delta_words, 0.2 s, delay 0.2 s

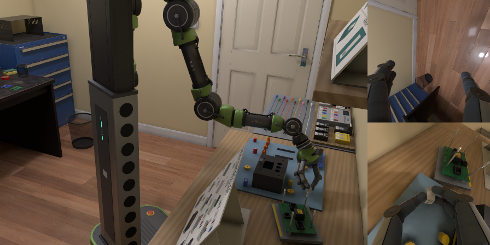R 492 718 1059, -9 67 -74, -94 -30 -16, 10, tips 0 -13 145, 12 14 147, -12 14 146. L -416 799 2118, 18 74 65, -26 67 -69, 126, tips 0 75 145, 12 -74 147, -12 -74 147. Base. Camera 1620, 1 41 91, 100 -3 0

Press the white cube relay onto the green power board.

R right 2 up 1 away 4 tipaway 20 cw 4 tipright 4 close 10t500506498i500493498m500493497 L right 0 B500500500
